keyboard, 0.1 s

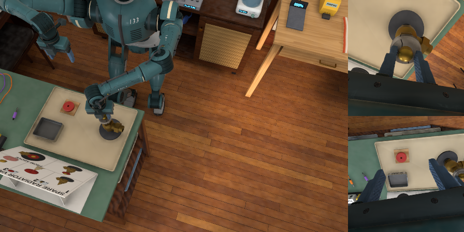R -452 982 702, 0 100 0, 99 0 -16, 80. L -284 1146 499, -1 100 0, 100 1 1, 31. Base. Camera 2121, 3 91 40, 100 -3 0

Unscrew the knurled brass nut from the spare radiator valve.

L> e12
